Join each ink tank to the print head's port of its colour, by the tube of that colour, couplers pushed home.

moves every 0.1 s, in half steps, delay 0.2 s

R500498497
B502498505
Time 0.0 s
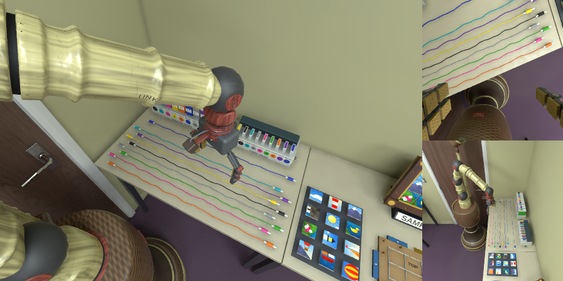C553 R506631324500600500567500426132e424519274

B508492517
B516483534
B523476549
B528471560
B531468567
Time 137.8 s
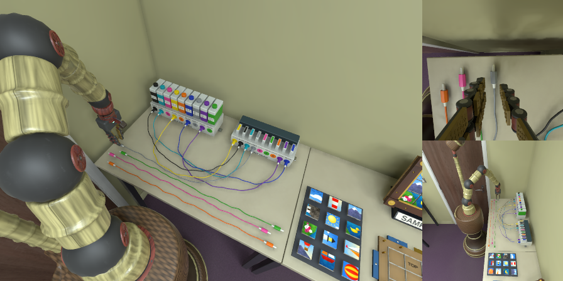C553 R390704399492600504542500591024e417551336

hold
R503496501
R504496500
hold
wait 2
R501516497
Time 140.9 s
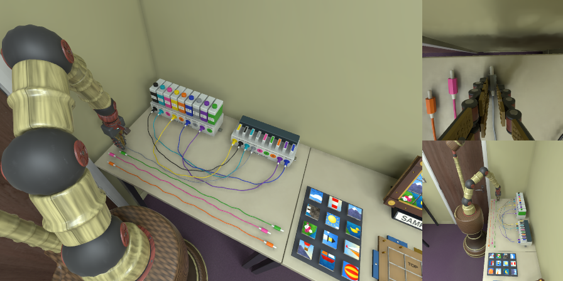C553 R391715400492600504543500590013e416557342

R546442506500530500500
R556450509500536500500
R564462514499538498500
R570476513499538498500
R574488511499538498500
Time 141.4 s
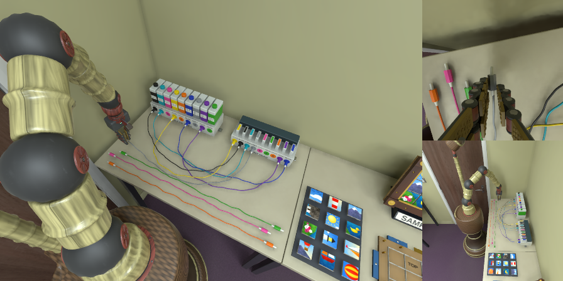C553 R402703402492599506563500577013e424549336

R575492510500538500500
R575494510502536499500
R575496510502536499500
R574496511499538498500
R574496513499538498500
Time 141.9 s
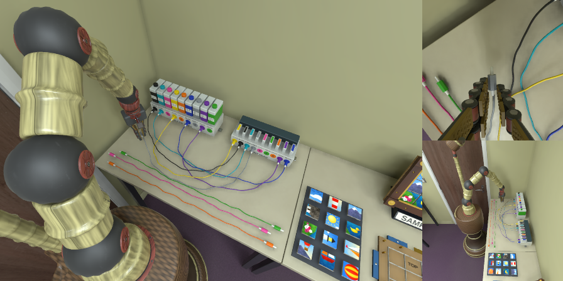C553 R421701406494599508586501551013e434548337

R574496513501538497500
R575496510502538499500
R575494510502538499500
R575494510499536498500
R574494511499536498500
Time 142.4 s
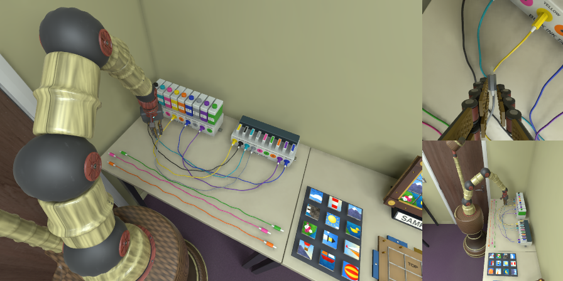C553 R441701410498600510598501518013e443549338

R574496513501538497500
R574496511502538499500
R574498511500538500500
R574500513499538498500
R567508517501536497500
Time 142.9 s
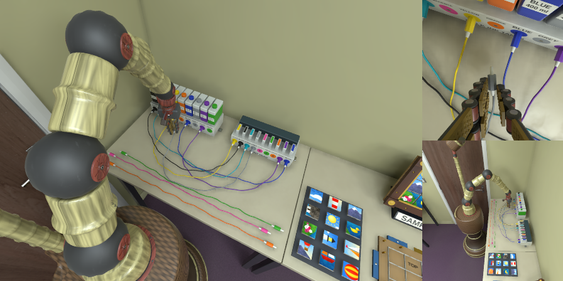C553 R461700414501600510599501483013e452551340

R556518521502532499500
R541524519502522499500
R525524514500510500500
R514516509
R504506500502500499500
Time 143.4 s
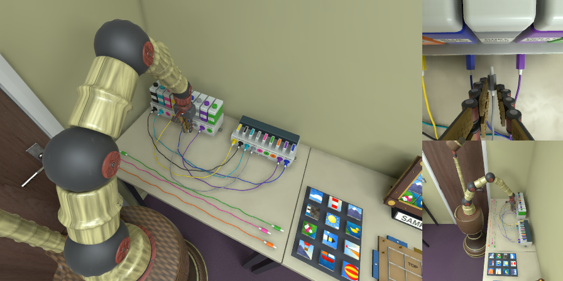C553 R476705420504600509590500457013e459557346

hold
R498496496
R500496500500500500500
hold
R502496499
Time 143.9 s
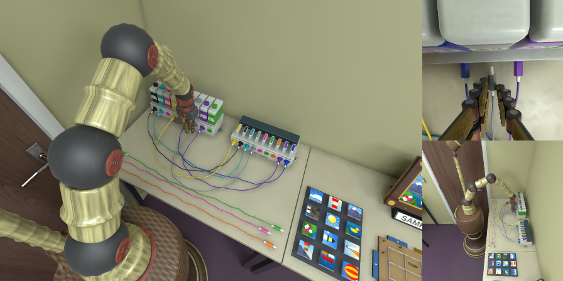C553 R477707420504600509590500457013e459558347

R503494501498502501500
R505494506
R507496510
R507498510
R506494512
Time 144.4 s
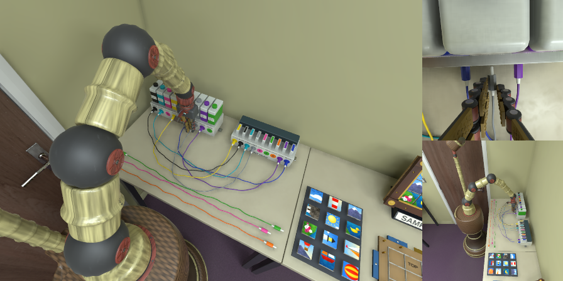C553 R477707422504600508590500456013e459559348

R509494518502500499500
R514492527505500497500
R518490536509500495500
R520488539512500496500
R523486544
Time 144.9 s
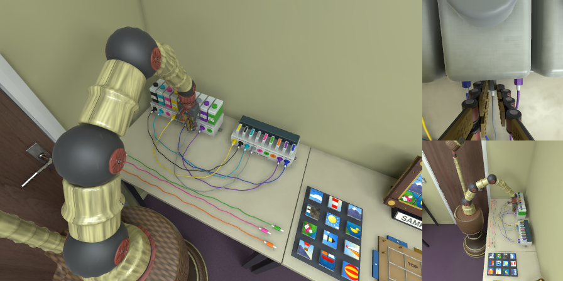C553 R478707424504600507590500456013e460561350

R524484546513500495500
R517486534511500494500
R510490520509500495500
R504492507505502497500
R500494500504502500500
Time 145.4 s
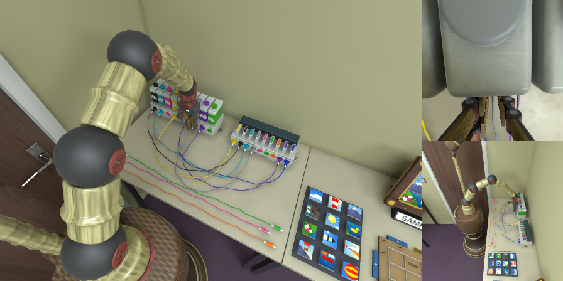C553 R479707425504600507590500456013e461563351

R500496496
R500496496502502499500
hold
hold
R500496496502500499511
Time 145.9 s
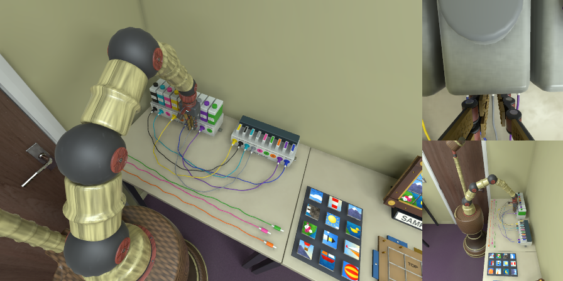C553 R479707425504600507590500456013e460561350

hold
hold
hold
hold
hold
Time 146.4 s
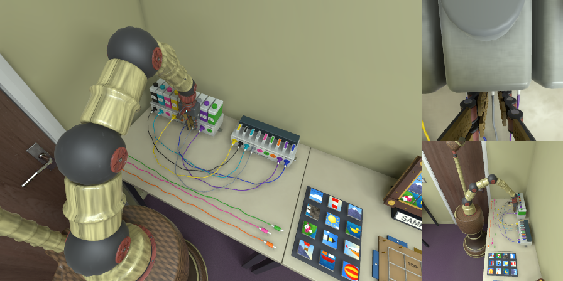C553 R479707425504600508590500456024e460561349

R501492497
R501474484500502500500
R504454469500506500500
R519446445500514500500
R535454428500524500500
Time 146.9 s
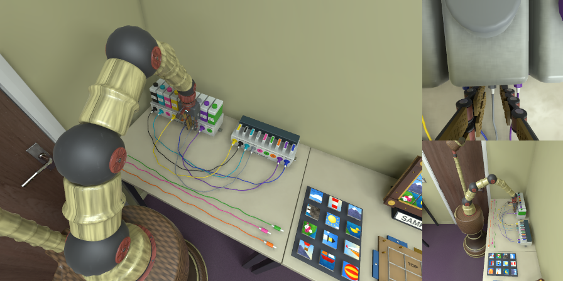C553 R479704423504600508589500455024e459557346

R550472418500530500500
R560488415498530501500
R565496412498530501500
R566498414500532500500
R565498412499532498500
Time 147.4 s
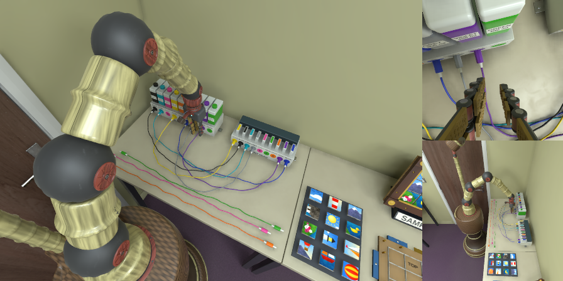C553 R490696404505600507577500436024e465547332

R564498415499532498500
R564498415497532499500
R566500414497532499500
R566500414499530498500
R566498414500530500500
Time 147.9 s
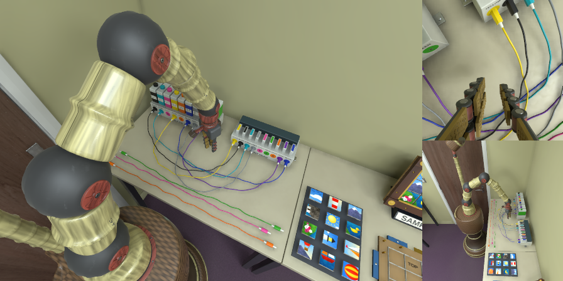C553 R510696379507600505552500415024e473543322

R566498414500532500500
R566498414499532498500
R566498414497532499500
R564498415497532499500
R564498415499530498500
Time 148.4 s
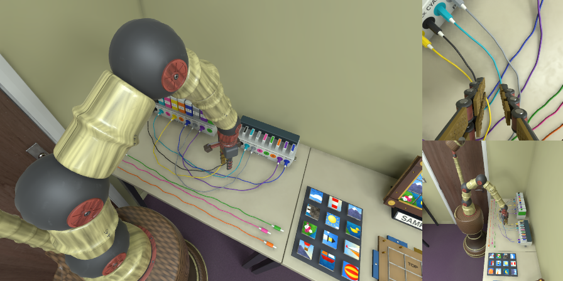C553 R525697359508600503528501404024e481541311

R564498415499530498500
R564498415499532498500
R564498415496532497500
R564498415496532497500
R565500417499530498500
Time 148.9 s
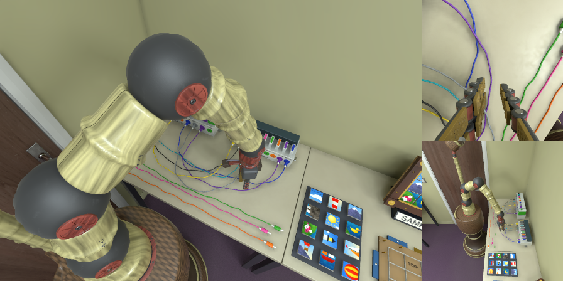C553 R545697334509600500496501400024e489542301

R565504417499530498500
R562508416497532499500
R561514421497530499500
R555520428499528498500
R543522444498522496500
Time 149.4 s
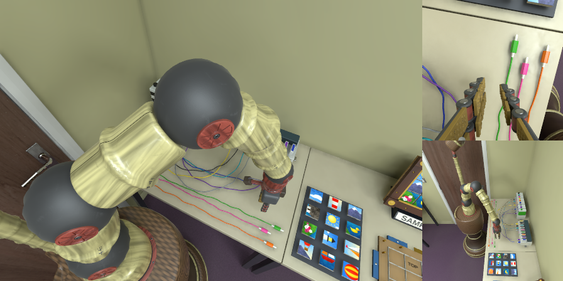C553 R560699314508600498471500404024e500545291

R527518461498516496500
R513508482499508498500
R503500494
R500496500
hold
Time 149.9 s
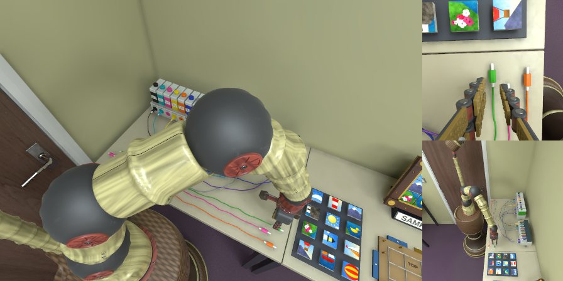C553 R569704304508600497457500410024e506549288

hold
hold
hold
R496496500
hold
hold
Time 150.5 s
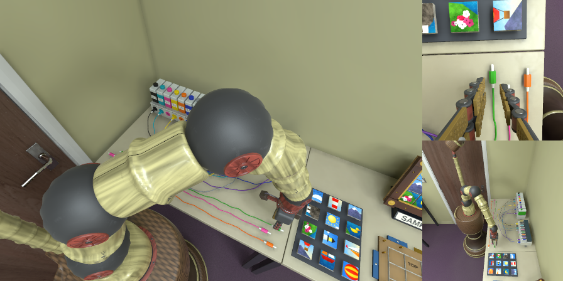C553 R569704304508600496457500410024e506549288

hold
R497516499
R500534500499502498500
R499542498
R497536499
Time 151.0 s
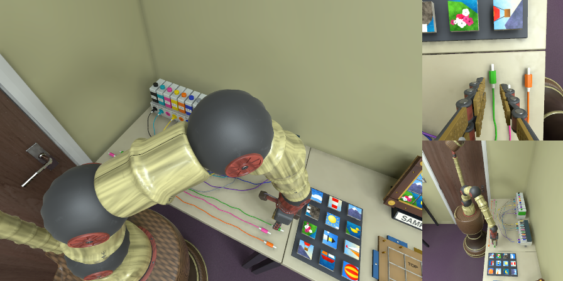C553 R569708304509600496456500410024e508552289

R497526499
R497518499
R497508499
hold
hold
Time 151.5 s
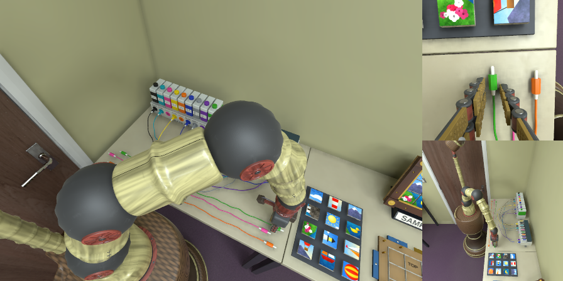C553 R569715304509600496456500410024e511556290

hold
hold
R497496499500500500476
hold
hold
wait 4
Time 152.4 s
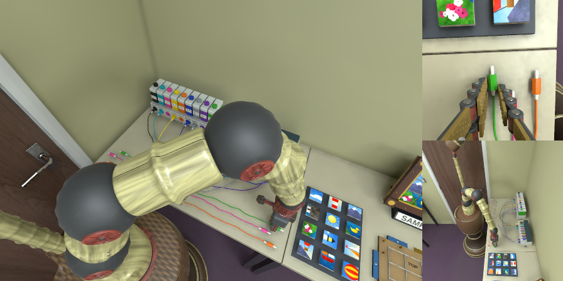C553 R569715304509600496456500410014e511556290

hold
hold
hold
R497486504500496500500
R498464514500488500500
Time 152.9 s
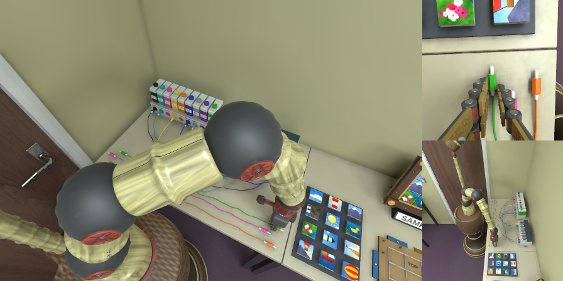C553 R569715304509600496456500410013e511556290

R498448526500478500500
R495446534500468500500
R494456541500464500500
R496464549501464502500
R496474554501464502500
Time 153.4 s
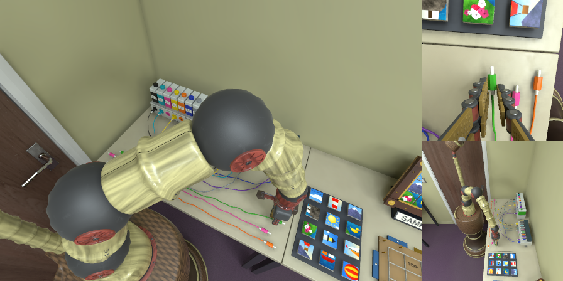C553 R569706310510599497474500404013e505550292

R496482558500462500500
R495490559500462500500
R493494560503462501500
R495496559503464501500
R495494559502464499500
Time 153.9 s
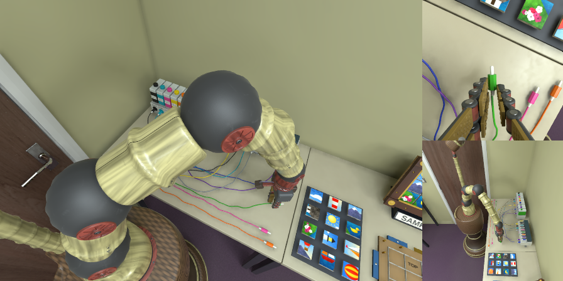C553 R568701325510600500508499400013e503549298

R496494561500462500500
R496496561500462500500
R496496561502464499500
R493494560502464499500
R495494559503464501500
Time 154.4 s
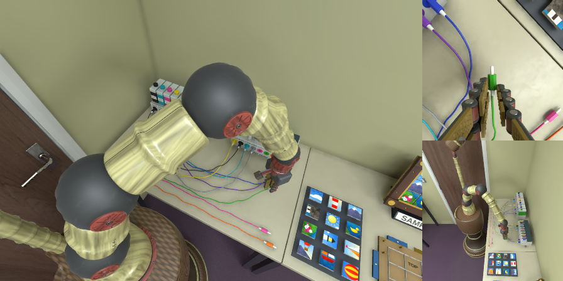C553 R567701342509600503541499409013e503551306

R495494559501462502500
R495496559500462500500
R493496560502464499500
R496498561502464499500
R497502560502462499500
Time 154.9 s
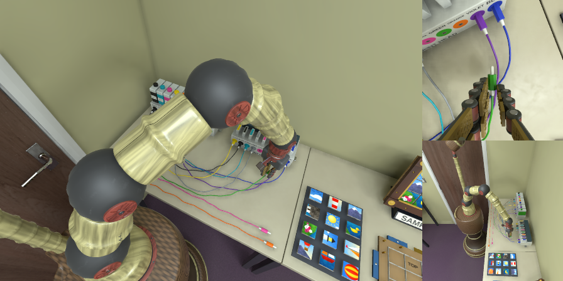C553 R566701358507600506570499428013e503555313

R500510556503464501500
R502518551501466502500
R503522541500474500500
R503522528
R501514515
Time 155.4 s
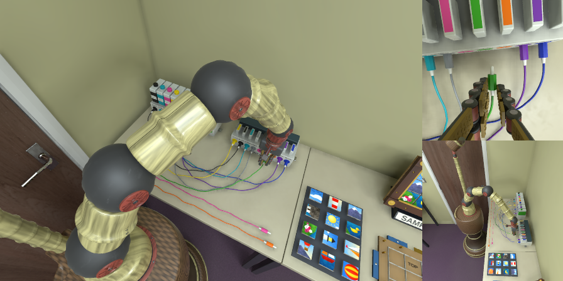C553 R567705374503600508590500456013e506562321

R497504504502500499500
R497496499
hold
hold
R501496502
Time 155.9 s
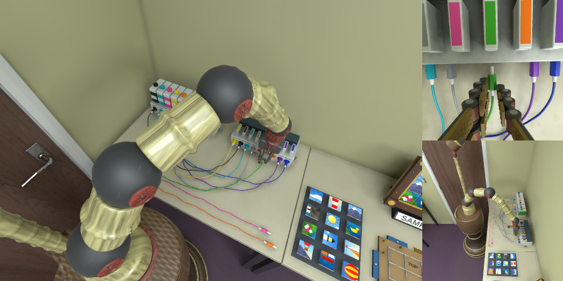C553 R567707376504600509591500457013e507564322

R502494504502500499500
R504494507
R503494510
R505496513
R506496515
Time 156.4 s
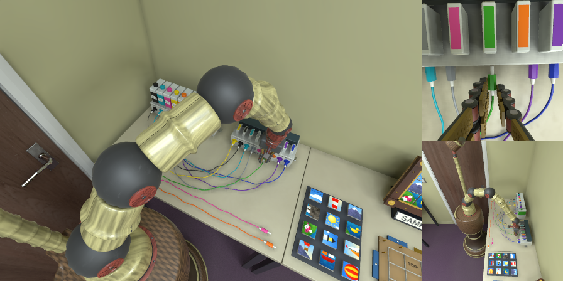C553 R568707378504599509590500457013e507565323

R511492521504500498500
R515490528507500496500
R516488535508500494500
R519486542510500493500
R521484541510500493500
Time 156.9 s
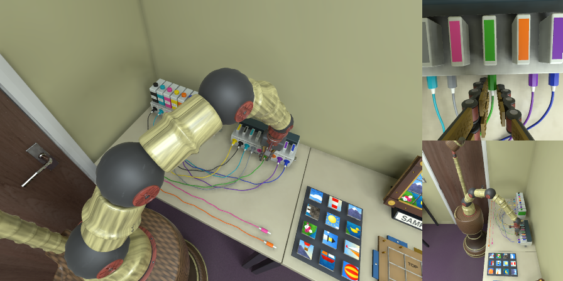C553 R569707380503600509590501457013e508567325

R519484537
R513486525508500494500
R506490512504500495500
R501492502503500496500
R498494496502500499500
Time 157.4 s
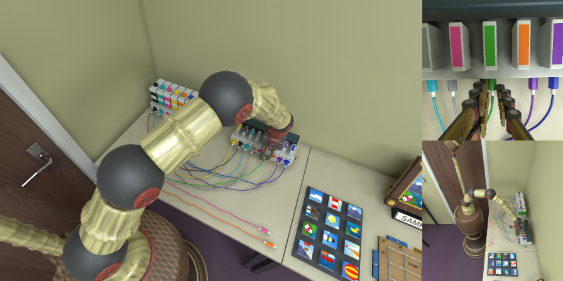C553 R570707381504600509590501457013e508568325

R498494496502500499500
R496494497
R496494497
hold
hold
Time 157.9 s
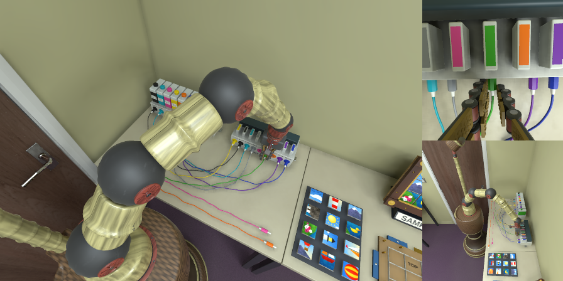C553 R570707381504600509591500457013e508566325

hold
R498494496502500499511
hold
hold
hold
hold
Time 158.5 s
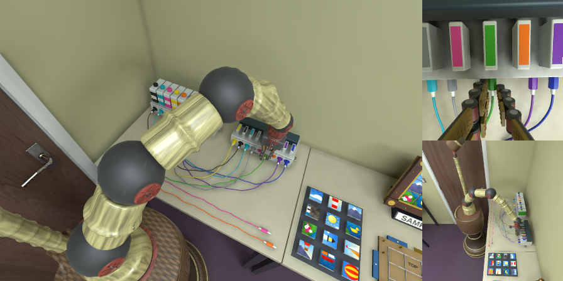C553 R570707381504599509591500457018e508566324

R497498499
R491486496
R480464488500498500500
R460448485500492500500
R434448482500484500500
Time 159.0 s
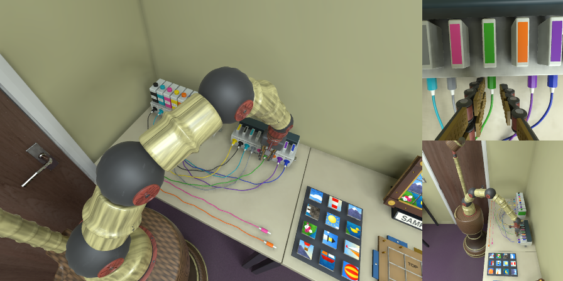C553 R569706380504599509591500458024e506563323

R413462489500478500500
R402478499498476501500
R396492504498476501500
R395498507498474501500
R395498505500474500500
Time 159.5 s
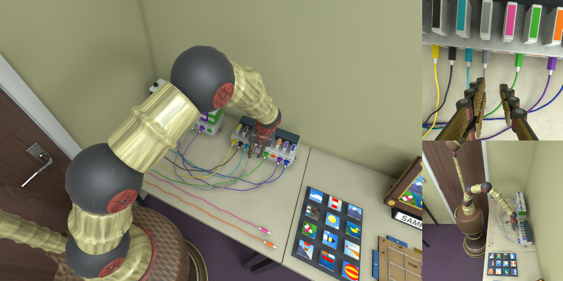C553 R549696377503599510596500474024e493551319

R394498503501474502500
R394496503501474502500
R395498505499474503500
R395498507499474503500
R396498504499474503500
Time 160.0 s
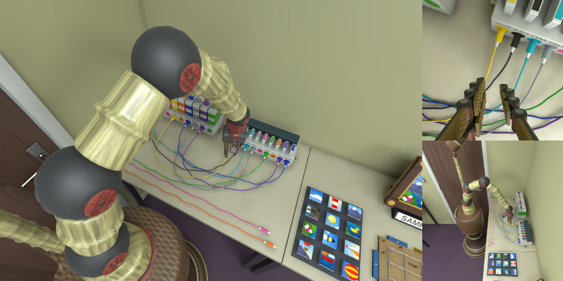C553 R521696379501599510600499497024e479545319

R396498504501474502500
R396498504501474502500
R396498504501476502500
R396498504501476502500
R396498504499474503500
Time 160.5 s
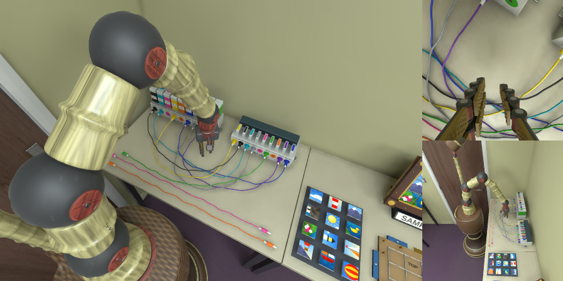C553 R490697381499600510597499523024e465541320

R397498506499474503500
R397498506501474502500
R398498503501474502500
R398498503501474502500
R397498506501474502500
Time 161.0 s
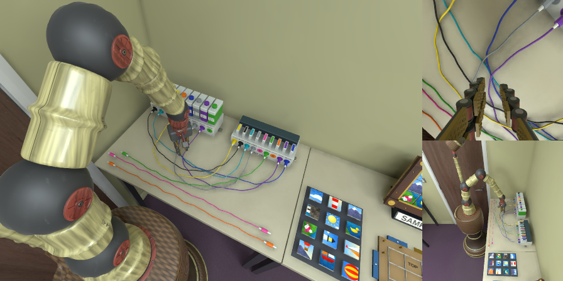C553 R465697382497600509590499544024e452540320

R396498504499474503500
R396498504499474503500
R397498506499476503500
R396498504501476502500
R397500506501474502500
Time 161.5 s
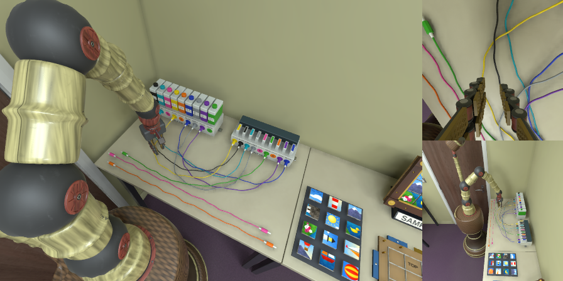C553 R435697383495600507576499565024e439540322

R397504506500474504500
R402510506500474504500
R407518503499476503500
R423522504501480502500
R441520504501484502500
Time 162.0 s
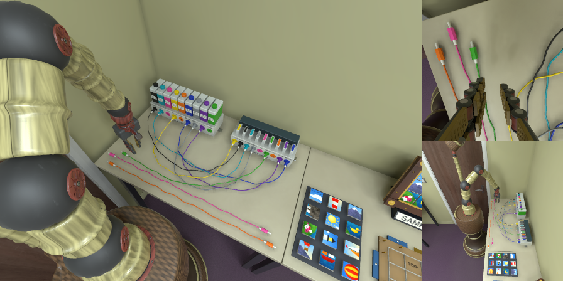C553 R408700385493600505558500581024e427543325

R464512501501490502500
R487504500
hold
hold
hold
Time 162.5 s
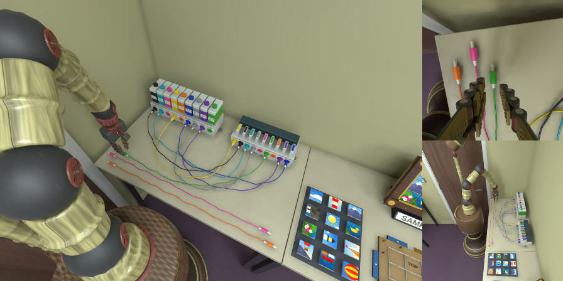C553 R399704385492600505552500586024e422546328

hold
hold
R503496496
hold
hold
hold
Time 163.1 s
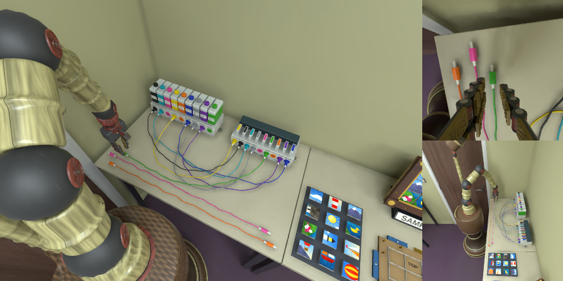C553 R399704385492600505552500585024e422546328

R501516497
R501536497500498500500
R501544497
R499536498501498502500
R501526497
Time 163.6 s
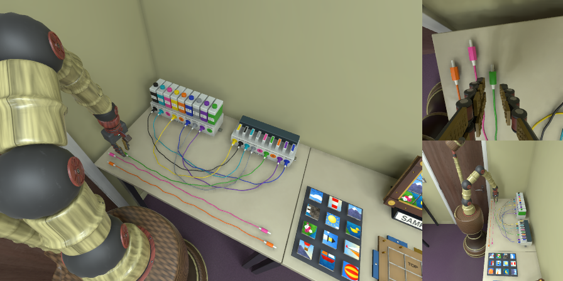C553 R399709385492600505551500586024e421550332

R503518496
R503508496500500500500
R501500497
hold
hold
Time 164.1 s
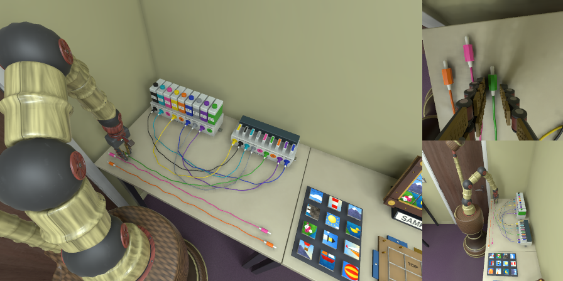C553 R400715385492600505551500586024e420553335

R501496497500500500476
hold
hold
hold
hold
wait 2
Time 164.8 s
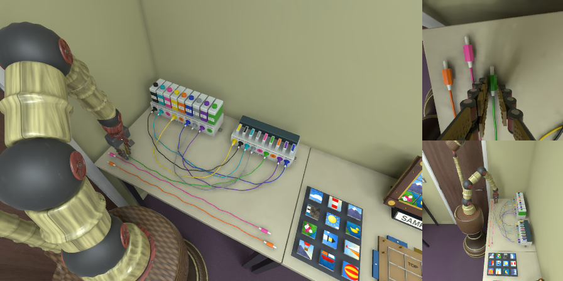C553 R399715385492600504551500586014e420553335

hold
hold
hold
R504494498
R514474502500508500500
